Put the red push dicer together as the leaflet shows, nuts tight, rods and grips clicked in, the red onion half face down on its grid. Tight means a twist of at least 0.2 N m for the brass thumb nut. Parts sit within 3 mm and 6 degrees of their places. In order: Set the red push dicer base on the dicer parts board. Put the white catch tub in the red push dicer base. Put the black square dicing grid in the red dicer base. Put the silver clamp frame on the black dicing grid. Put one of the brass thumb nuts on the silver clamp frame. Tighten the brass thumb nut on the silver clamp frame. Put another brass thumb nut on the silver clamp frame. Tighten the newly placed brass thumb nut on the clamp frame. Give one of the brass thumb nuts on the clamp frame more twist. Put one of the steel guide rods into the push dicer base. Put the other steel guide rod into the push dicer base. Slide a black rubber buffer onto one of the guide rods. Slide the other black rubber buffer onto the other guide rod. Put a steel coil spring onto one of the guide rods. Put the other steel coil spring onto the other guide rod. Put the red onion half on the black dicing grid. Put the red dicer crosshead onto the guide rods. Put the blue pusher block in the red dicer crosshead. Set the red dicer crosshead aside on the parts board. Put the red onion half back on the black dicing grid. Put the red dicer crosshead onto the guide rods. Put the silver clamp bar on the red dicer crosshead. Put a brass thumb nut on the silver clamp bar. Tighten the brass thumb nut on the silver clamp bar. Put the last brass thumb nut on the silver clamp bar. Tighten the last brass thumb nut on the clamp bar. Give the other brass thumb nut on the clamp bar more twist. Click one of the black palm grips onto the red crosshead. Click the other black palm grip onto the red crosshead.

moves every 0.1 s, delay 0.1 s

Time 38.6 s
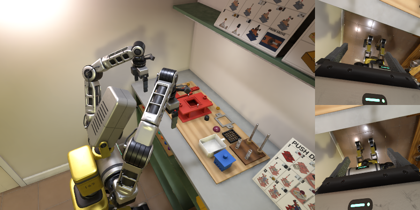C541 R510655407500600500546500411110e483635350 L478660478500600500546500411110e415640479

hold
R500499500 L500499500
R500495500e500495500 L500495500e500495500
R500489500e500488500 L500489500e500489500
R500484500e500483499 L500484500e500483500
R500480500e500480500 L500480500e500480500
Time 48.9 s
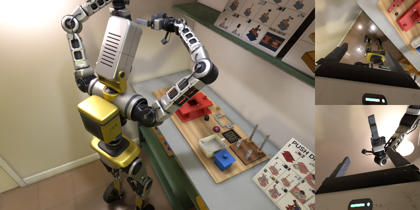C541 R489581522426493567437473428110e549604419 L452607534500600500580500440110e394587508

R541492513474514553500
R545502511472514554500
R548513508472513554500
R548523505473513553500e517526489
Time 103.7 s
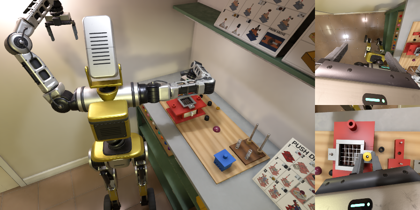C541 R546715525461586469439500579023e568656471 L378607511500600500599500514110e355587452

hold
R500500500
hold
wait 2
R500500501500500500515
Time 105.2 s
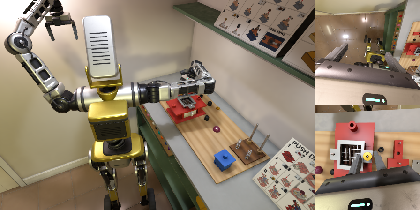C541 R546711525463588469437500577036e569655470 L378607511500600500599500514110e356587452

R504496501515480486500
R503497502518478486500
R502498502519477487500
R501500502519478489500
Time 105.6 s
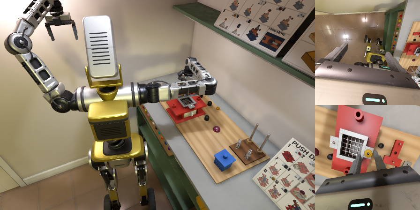C541 R548710526489598484416499555036e570652463 L378607511500600500599500514110e356587452

R498504499514485493500
R496507497507492497500
R497508498
R499507499
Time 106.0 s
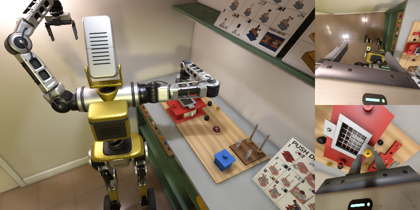C541 R547711525500600500407500537036e570650457 L378607511500600500599500514110e356587452

R500508499500500500500
R500509499
R500508500
R500507501
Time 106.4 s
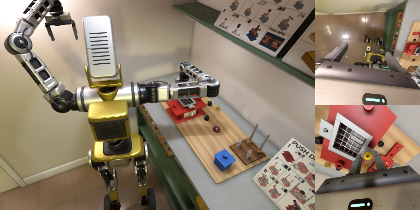C541 R547715525500600500407500537036e570650457 L378607511500600500599500514110e355587452

R500505500
R500503500
hold
hold
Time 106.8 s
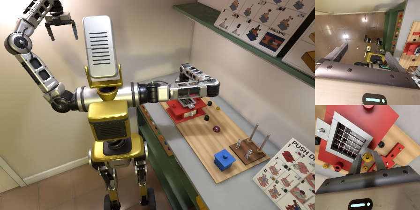C541 R547717525500600500407500537036e570650458 L378607511500600500599500514110e355587452

hold
R500500500500511500464
R500500500500525500500
R500500500500539500500
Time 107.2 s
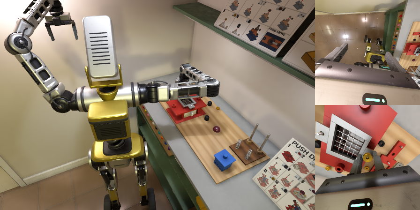C541 R547717525500600500415500553025e570650458 L378607511500600500599500514110e355587452

R500500500500550500500
R500500500500555500500
R500500500500556500500
R500500500500556500500e501504500
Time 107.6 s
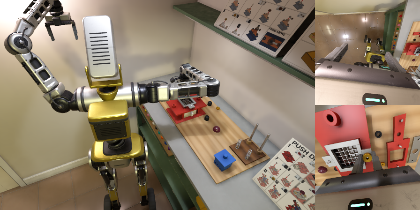C541 R547717525500600500477500597024e570649458 L378607511500600500599500514110e355587452

R500500500500556500500
R500500500500556500500
R500500500499556500500
R500500500499557500500
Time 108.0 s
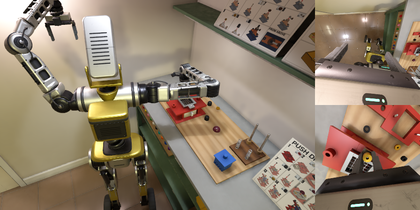C541 R547717525500600500556500583024e570650458 L378607511500600500599500514110e355587452

R500500500500557500500
R500500500500556501500
R500500500500556501500
R500500500500556500500
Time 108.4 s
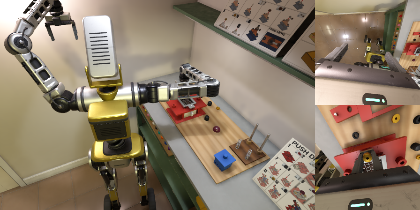C541 R547717525500600500599500513024e570650458 L378607511500600500599500514110e355587452

R500500500500556500500
R500500500500557500500
R500500500500557500500
R500500500500556500500e501503499
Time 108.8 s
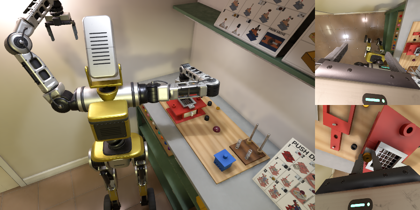C541 R547717525500600500576500435024e570649458 L378607511500600500599500514110e355587452

R500500500500556500500
R500500500500556500500
R500501500500556500500
R500501500500556500500
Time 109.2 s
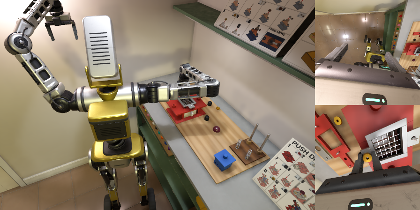C541 R547717525500600500502500400024e570650458 L378607511500600500599500514110e356587452

R500501500500557500500
R500501500500557501500
R500501500500552500500
R500501500500533500500
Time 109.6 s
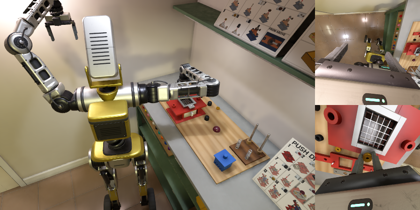C541 R547717525500600500428500430024e570650458 L378607511500600500599500514110e356587452

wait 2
R500500499500500500500
hold
R500500500500498500514
R500500500500489500508
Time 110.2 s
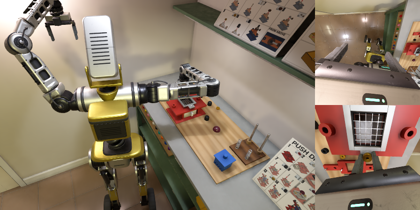C541 R547717525500600500422500438024e570650458 L378607511500600500599500514110e356587452

R500500500500477500500
R500500500500461500500e501503499
R500500500500448500500
R500500500500442500500
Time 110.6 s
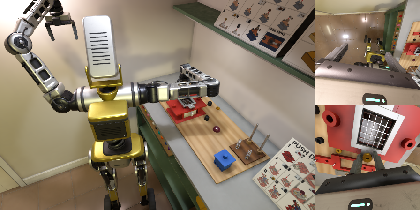C541 R547717525500600500455500411032e570650458 L378607511500600500599500514110e356587452

R500501500500441500500
R500500500500441500500
R500500500500440500500
R500500500500440500500
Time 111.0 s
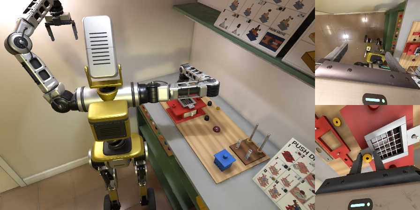C541 R547717525500600500541500409032e570650458 L378607511500600500599500514110e356587452

R500500500500441500500
R500500500500441500500
R500500500500441500500e501503499
R500500500500441500500
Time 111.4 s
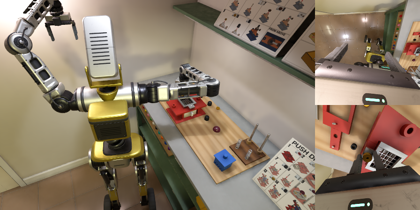C541 R547717525500600500596500474032e570650458 L378607511500600500599500514110e356587452

R500500501500441500500
R500500500500441500500
R500500500500441500500
R500500500500441500500
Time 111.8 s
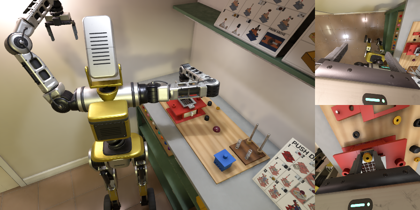C541 R547717525500600500582500558032e570650458 L378607511500600500599500514110e356587452

R500500500500440500500
R500500500500440500500
R500500500500441500500
R500500500500441500500e501502499
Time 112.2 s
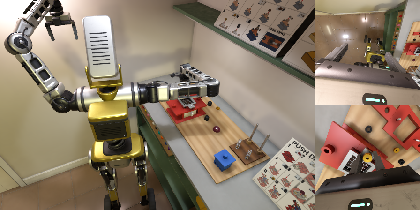C541 R547717525500600500507500600032e570650458 L378607511500600500599500514110e356587452

R500500500501441500500
R500500500501441500500
R500500500500441500500
R500500500500441500500
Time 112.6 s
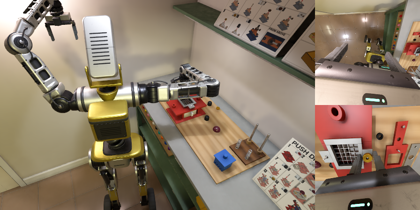C541 R547717525500600500427500569032e570650458 L378607511500600500599500514110e355587452

R500500500500445500500
R500500500500465500500
R500500500500487500500
hold
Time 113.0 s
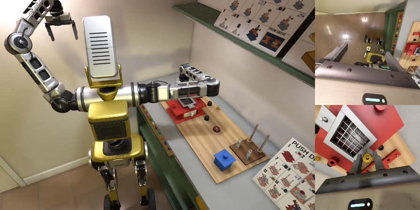C541 R547717525500600500401500512032e570650458 L378607511500600500599500514110e355587452

hold
R500500500500512500468
R500500500500525500500
R500500500500540500500e501503499
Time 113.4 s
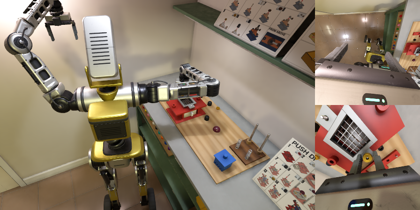C541 R547717525500600500403500523025e570649458 L378607511500600500599500514110e355587452

R500500500500552500500
R500500500500558500500
R500500500500559500500
R500500500500559500500
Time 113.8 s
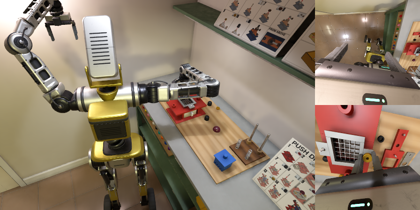C541 R547717525500600500446500584025e570650458 L378607511500600500599500514110e355587452

R500500500500559500500
R500501500500559500500
R500501500500559500500
R500501500500559500500
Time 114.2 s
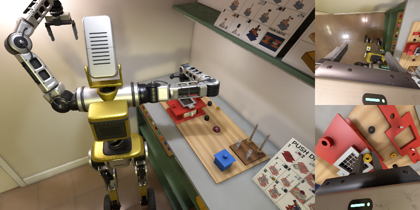C541 R547717525500600500530500595025e570650458 L378607511500600500599500514110e355587452

R500501499500560501500e501503498
R500501499500560501500
R500501499499559500500
R500501499499559500500
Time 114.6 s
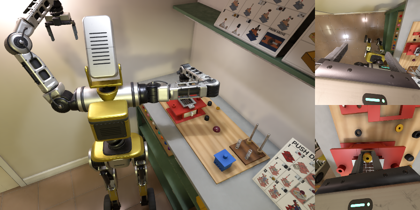C541 R547717525500600501593500537025e570650458 L378607511500600500599500514110e355587452

R500501499500559501500
R500501499500559501500
R500501499500559501500
R500501499499560501500
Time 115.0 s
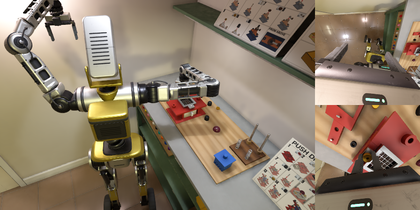C541 R547717525500600500588500452025e570650458 L378607511500600500599500514110e355587452

R500501499499560501500
R500501499500559500500
R500501499500559500500e501503499
R500501499500559500500
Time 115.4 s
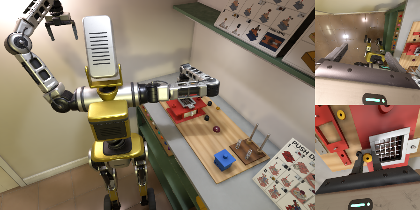C541 R547717525500600500518500402025e570650458 L378607511500600500599500514110e355587452

R500501500500559500500
R500501500500559501500
R500501500500556501500
R500501500500535500500
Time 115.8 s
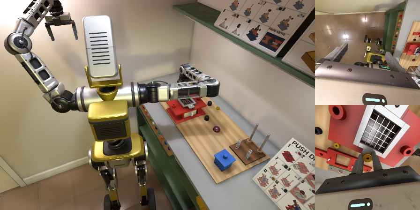C541 R547717525500600500436500423025e570650458 L378607511500600500599500514110e355587452

R500501500500513500500
hold
hold
R500501500500489500514
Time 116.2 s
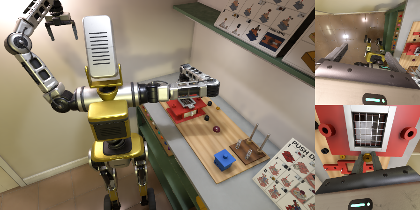C541 R547717525500600500421500438025e570650458 L378607511500600500599500514110e355587452

R500501500500475500508
R500501500500459500500
R500501500500447500500
R500501501500441500500
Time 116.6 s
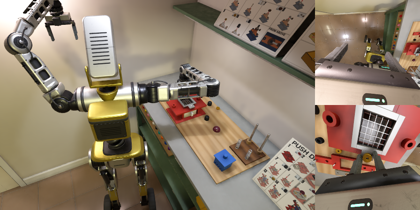C541 R547717525500600500455500410033e570650458 L378607511500600500599500514110e355587452

R500501501500441500500
R500501501500441500500e501503499
R500501500500441500500
R500501500500440500500
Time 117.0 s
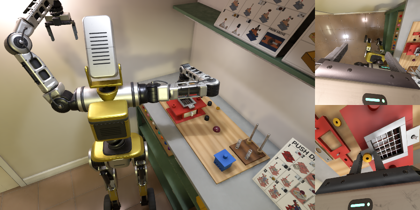C541 R547717525500600500541500409033e570650458 L378607511500600500599500514110e356587452

R500501500500440500500
R500501500500441500500
R500501500500441500500
R501501500500441500500
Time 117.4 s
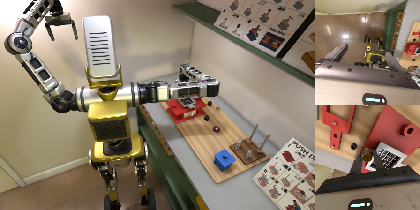C541 R547717525500600500596500473033e570650458 L378607511500600500599500514110e356587452

R501501500500440500500
R500501500500440500500
R500501500500441500500e501502499
R500501501500441500500
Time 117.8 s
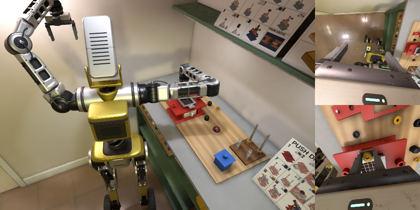C541 R547717525500600500581500558033e570650458 L378607511500600500599500514110e355587452

R500501501500441500500
R500501500500441500500
R500501500500440500500
R500501500500440500500
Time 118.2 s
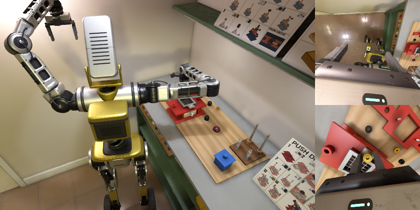C541 R547717525500600500507500600033e570650458 L378607511500600500599500514110e355587452

R500501501501441500500
R500501500500441501500e501503499
R500501500500440500500
R500501501501440500500
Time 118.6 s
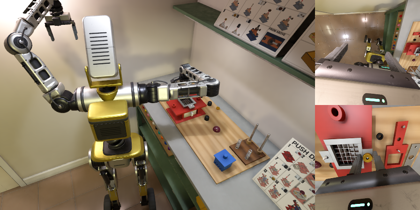C541 R547717525500600500427500569033e570650458 L378607511500600500599500514110e355587452

R500501500500445500500
R501501501500466500500
R501501501500487500500
hold
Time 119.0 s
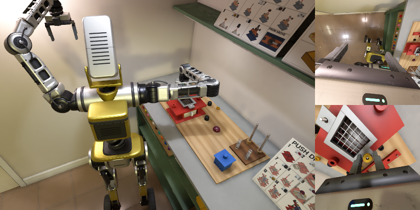C541 R547717525500600500401500512033e570650458 L378607511500600500599500514110e355587452

R500501500
R500501500500502500468
R500501500500512500500
R500501500500524500500
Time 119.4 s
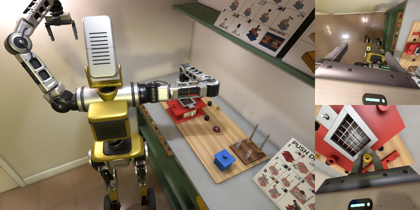C541 R547717525500600500401500514025e570650458 L378607511500600500599500514110e355587452

R500501500500540500500
R500501500500553500500
R500501500500559500500
R500501500500560500500
